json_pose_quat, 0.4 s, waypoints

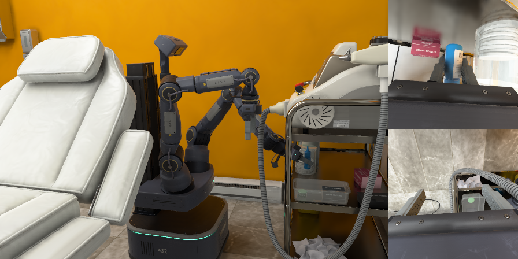R 424 -236 743, 0 0 -100, 0 100 0, 110. L 647 66 539, 77 37 -52, -43 90 0, 29. Camera 632 -1536 1050, -32 92 -21, 95 31 -5
{"right": {"position": [0.424, -0.236, 0.743], "rotation": [0.002, 0.000, -1.000, 0.000], "gripper": 0.110}, "left": {"position": [0.647, 0.066, 0.539], "rotation": [0.476, -0.194, 0.851, 0.108], "gripper": 0.029}}

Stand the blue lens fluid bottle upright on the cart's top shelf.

{"right": {"rotation": [0.000, 0.000, -1.000, 0.000]}, "left": {"position": [0.535, 0.100, 0.652], "rotation": [0.480, -0.137, 0.863, 0.075], "gripper": 0.000}}
